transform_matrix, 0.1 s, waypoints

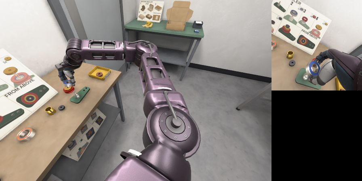R 564 -212 140, 2 22 -97, 100 6 3, 40, tips 12 12 104, 20 65 105, 5 64 105, -9 36 47, -18 35 43. Base. Camera 91 -71 477, 34 -58 -74, -86 -51 0
matrix: -0.068 0.998 0.016 0.564 0.973 0.063 0.224 -0.212 0.223 0.031 -0.974 0.140; gripper: 0.040; thumb: 0.012 0.012 0.104; index: 0.020 0.065 0.105; middle: 0.005 0.064 0.105; ring: -0.009 0.036 0.047; little: -0.018 0.035 0.043
base: 0.000 0.000 0.000

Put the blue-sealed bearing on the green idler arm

matrix: -0.156 0.988 -0.003 0.580 0.987 0.156 0.041 -0.216 0.041 0.003 -0.999 0.127; gripper: 0.025; thumb: 0.013 0.036 0.099; index: 0.019 0.054 0.103; middle: 0.005 0.052 0.102; ring: -0.008 0.035 0.047
